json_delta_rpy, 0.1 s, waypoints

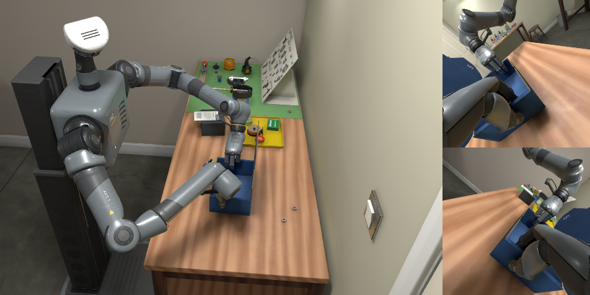R 498 -89 851, 0 4 -100, -2 100 4, 5, tips 17 35 123, 24 57 124, 6 56 123, -14 43 57. L 518 129 854, 0 -4 -100, 10 99 -4, 5, tips 17 -35 123, 24 -57 124, 6 -57 124, -14 -43 56. Base. Camera 522 -1127 1893, -3 80 -61, 100 5 3

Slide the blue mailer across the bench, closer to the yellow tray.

{"right": {"position": {"x": -0.4, "y": -0.2, "z": -2.3}, "rotation": {"roll": -0.1, "pitch": 0.4, "yaw": -0.3}, "grip": 0.00, "thumb": {"thumb_x": 0.0, "thumb_y": 3.1, "thumb_z": -1.5}, "index": {"index_x": 0.0, "index_y": -2.1, "index_z": -1.5}, "middle": {"middle_x": 0.0, "middle_y": -1.1, "middle_z": -1.2}, "ring": {"ring_x": 0.2, "ring_y": -0.6, "ring_z": 0.2}}, "left": {"position": {"x": -0.1, "y": 0.0, "z": -1.9}, "grip": 0.00, "thumb": {"thumb_x": 0.5, "thumb_y": -2.5, "thumb_z": -1.0}, "index": {"index_x": 0.0, "index_y": 2.0, "index_z": 0.0}, "middle": {"middle_x": 0.0, "middle_y": 0.5, "middle_z": -0.5}, "ring": {"ring_x": 0.1, "ring_y": 0.0, "ring_z": -0.1}}}
